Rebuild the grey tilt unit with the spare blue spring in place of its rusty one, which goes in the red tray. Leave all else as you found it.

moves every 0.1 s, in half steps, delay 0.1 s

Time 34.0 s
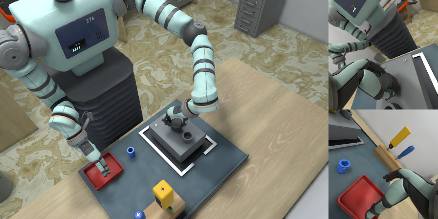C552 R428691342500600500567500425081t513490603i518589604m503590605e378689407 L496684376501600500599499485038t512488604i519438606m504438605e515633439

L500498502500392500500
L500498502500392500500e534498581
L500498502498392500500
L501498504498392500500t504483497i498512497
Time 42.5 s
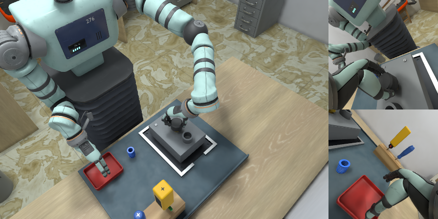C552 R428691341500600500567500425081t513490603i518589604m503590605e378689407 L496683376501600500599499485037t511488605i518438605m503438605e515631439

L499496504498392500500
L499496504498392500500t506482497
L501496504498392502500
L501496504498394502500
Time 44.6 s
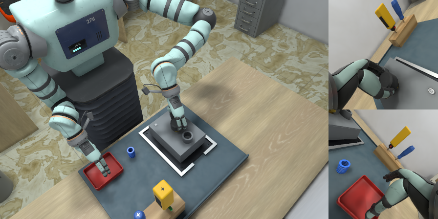C552 R428691341500600500567500425081t513490603i518589604m503590605e378689407 L496683376500600500450500587037t514485604i518436606m503437605e525631459

L495486503
L495484503500500500500
L496496501
Lt501486498i498515497m501507498
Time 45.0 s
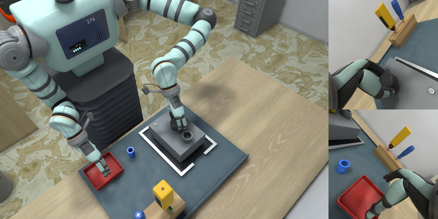C552 R428691341500600500567500425081t513490603i518589604m503590605e378690407 L496683376500600501450499587037t514486604i518436606m503437605e525631459

hold
hold
hold
hold
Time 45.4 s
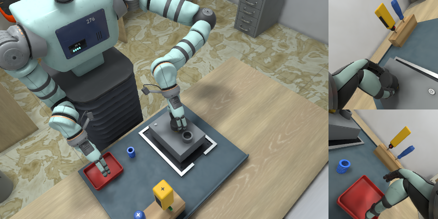C552 R428691342500600500567500425081t513490603i518589604m503590605e378689407 L496683376500600500450500587037t513486605i517436606m503437605e525631459

hold
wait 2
Lt501492499i500508499m501503499
L493494503t500499500i500501500m500501500
Lt500501500i500499500m500499500
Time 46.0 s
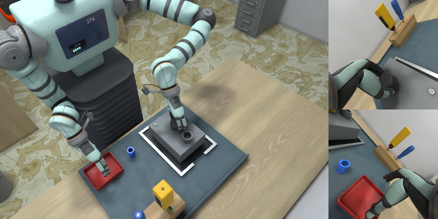C552 R428691342500600500567500425081t513490603i518589604m503590605e378689407 L496683376500600500450500587037t513486605i517436606m503437605e525631459

Lt500502500i500499500m500499500
L496494501t500502500i500499500m500499500
L496494501500508500500t500503500i500499500m500498500
L496496501500546500500t500505500i500496500m501495500
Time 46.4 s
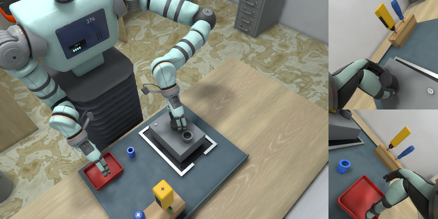C552 R428691342500600500567500425081t513490603i518589604m503590605e378689407 L496683376500600500450500587042t513488605i517433606m503434605e525631459

L498496502502586500500i500496500m501494500
L500496502502604500500i500497499m501495499
L500496502500608502500t500501500m500498500
L502496500498604502500i501500500m500501500
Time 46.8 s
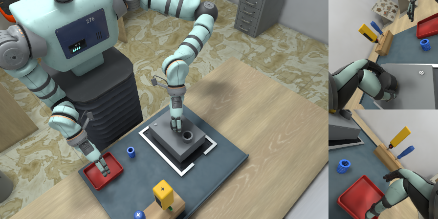C552 R428691342500600500567500425081t513490603i518589604m503590605e378689407 L495683376501600502503498600051t513492605i517429606m503428605e527627465

L500496498498602502500
L498496498500604502500i500501500
L496496499500608502500
L496496501498608502500
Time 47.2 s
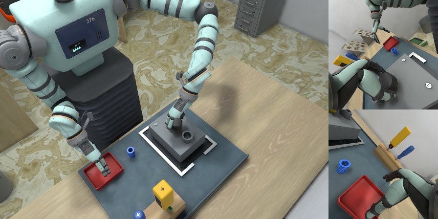C552 R428691342500600500567500425081t513490603i518589604m503590605e378689407 L496683376501600501574499568051t513493605i518429605m503429605e526628460

L496494501498608500500
L496496501500608498500
L498496502500608498500t500499500i500503500m500502500
L498496502500608498500t500493500i500505500m500505500
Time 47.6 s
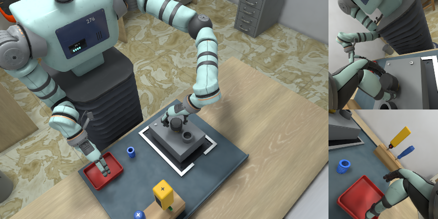C552 R428691342500600500567500425081t513490603i518589604m503590605e378689407 L496683376499600499600500491050t513493605i517430605m503429605e518630443

L498496502501604496500t500491500i500505500m500505500
L498496502501566496500t500496500i500505500m500505500
L498496502501524496500t499502500i500505500m500505500
Lt499495499i500503500m500501499
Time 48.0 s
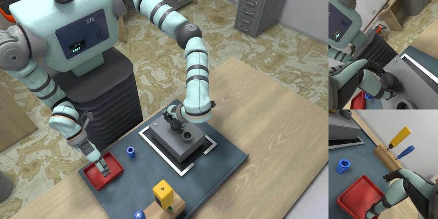C552 R428691341500600500567500425081t513490603i518589604m503590605e378689407 L496683376499600499571500430042t514489605i517434605m503434605e508627429

Lt499488498i500506499m500502499
Lt500481497i500509499m500503499
Lt501483497
L500496502500480500500t501482497i500512498m500505499
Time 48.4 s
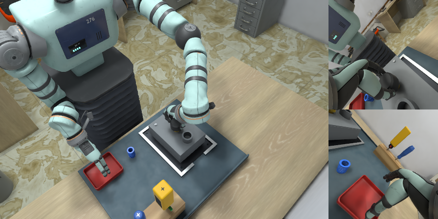C552 R428691342500600500567500425081t513490603i518589604m503590605e378689407 L496683376500600499570500428039t513488604i517436605m503437605e508627428

L497496503500436500500
L497496503500404498500e550510564
L499494504500394500500t502482497
L499496504498392500500
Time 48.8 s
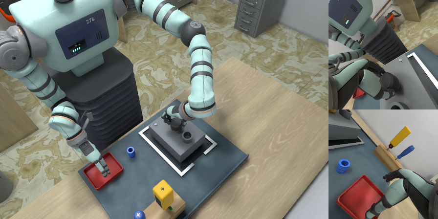C552 R428691341500600500567500425081t513490603i518589604m503590605e378690407 L495683376501600500593499464038t512488604i518436605m503438605e514628436

L499496504498392500500
L500496502498392502500
L500496502498392502500e530482576
L499496504500392500500t504483497
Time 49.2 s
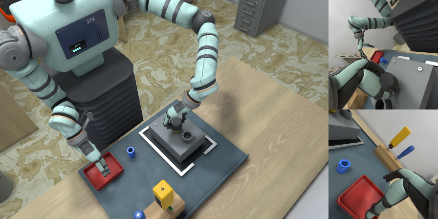C552 R428691342500600500567500425081t513490603i518589604m503590605e378690407 L496682376501600500590499544038t512487604i518436605m503437605e524630455

L499496504500394500500
L497496503500398500500e509480523
L495496505500398502500
L495496505498396500500
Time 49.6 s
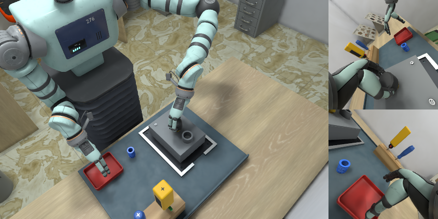C552 R428691341500600500567500425081t513490603i518589604m503590605e378689407 L496682376501600502531498595038t513486604i518435605m503436605e528623464

L495496503498394498500
L495494503498406500500
L496494501497448497500
L496494501498484498500
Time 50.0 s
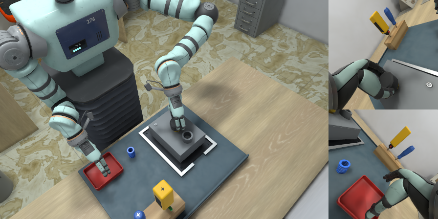C552 R428691342500600500567500425081t513490603i518589604m503590605e378690407 L496682376499600501456499590038t513486604i518434605m503436605e526627459

hold
hold
L496496501
L496494501
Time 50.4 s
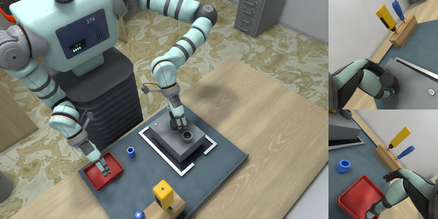C552 R428691342500600500567500425081t513490603i518589604m503590605e378690407 L496682376500600500450500586038t514486604i518434605m503436605e526627458

L496492501
L496488501
L496488501
hold
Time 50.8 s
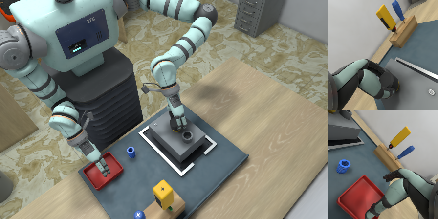C552 R428691342500600500567500425081t513490603i518589604m503590605e378690407 L496681376500600500450500586038t514486604i518434605m503436605e526627458

Li499514497m500506498
hold
hold
L501472504
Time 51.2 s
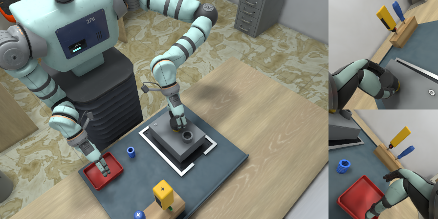C552 R428691342500600500567500425081t513490603i518589604m503590605e378690407 L496681376500600500450500586038t514486604i517435605m503437604e526627458

L512452509
L544466522
L575490533
L588504538
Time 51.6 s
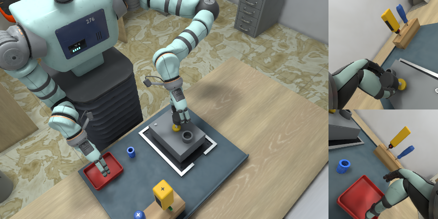C552 R428691342500600500567500425081t513490603i518589604m503590605e378690407 L501675378500600500450500587038t515486604i517435605m503437604e528622462

L590510538500498500500
L585522535
L571538530
L543562518
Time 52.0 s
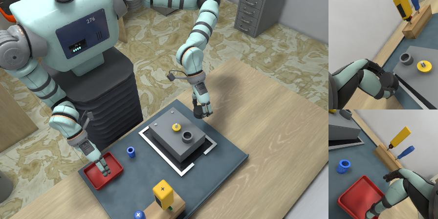C552 R428691342500600500567500425081t513490603i518589604m503590605e378690407 L520678386500600500449500586038t515486604i517435605m503437604e530621477

L515582507t500484498i500513498m501505500
L502584502e492546492
L498574502
L496556501
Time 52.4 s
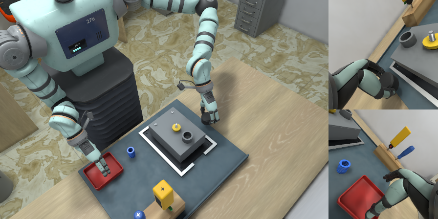C552 R428691342500600500567500425081t513490603i518589604m503590605e378690407 L527695388500600500449500586038t514487605i517435605m503437605e529630479

L496540501t500487498i500509499m500503499
L496528501t500496500i500503500m500501500
L496518499t500501500i500499500m500499500
L498508500t500501500i500499500m500499500
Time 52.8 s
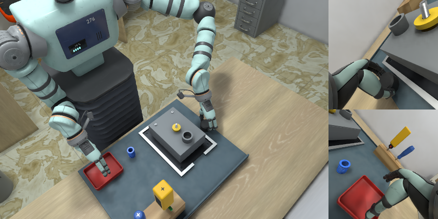C552 R428691342500600500567500425081t513490603i518589604m503590605e378690407 L527706389500600500449500586039t514487605i518435605m504437605e527636478

Lt500502500i500498500m500498500
Lt500502500i500498500m500497500
Lt500505500i500495500m500493500
Lt500506500i500493500m500492500
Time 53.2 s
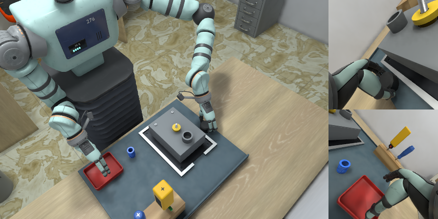C552 R428691342500600500567500425081t513490603i518589604m503590605e378690407 L527707388500600500449500586043t514490605i518433605m504435605e527637478

Lt499505500i500495500
hold
L498494498t499501500
Lm500499500
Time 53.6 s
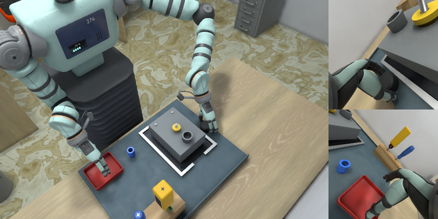C552 R428691342500600500567500425081t513490603i518589604m503590605e378690407 L527707388500600500449500586055t513495605i518427606m503427605e527637478

hold
hold
R514480491t500505501i500495501m500494500e507498469
R531460482t500511501i500489501m500489500e518494438 L498492502
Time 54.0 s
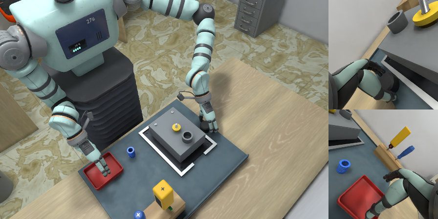C552 R428691341500600500567500425081t513490603i518589604m503589605e378690407 L527707388500600500449500586056t513496605i518427606m503427605e527637477

R543446472t500508501i500491501m500488500e532486419 L498472502
R552434466t500505500m500495500e543478407 L498448500
R557428463t500501500i500501500m500500499e546468403 L498426500
R557428463t500509501i500495500m500498500e543458405 L496408501i500502500m500503500
